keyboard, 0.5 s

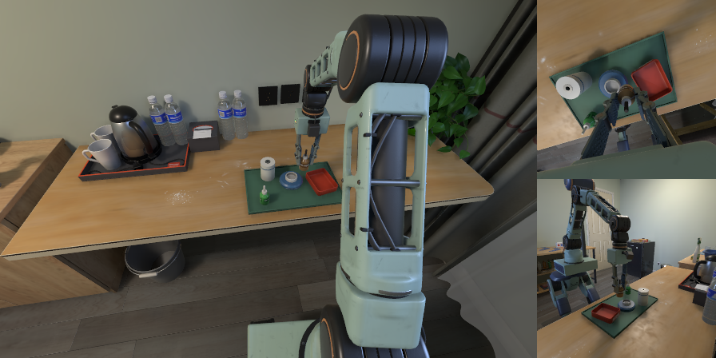R 130 519 601, 0 100 0, 100 0 6, 33. Camera 649, 0 72 69, 100 0 0

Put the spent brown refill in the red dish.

> d67 f28 s7 x2
